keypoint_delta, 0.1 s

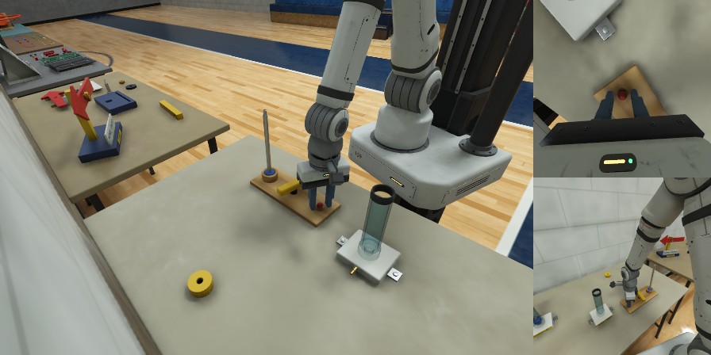R 101 488 513, -1 100 0, -98 -1 -20, 31. Base. Camera 519, -4 61 79, 100 7 0

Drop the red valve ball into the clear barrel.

R500500500481500496519500504 B500500500
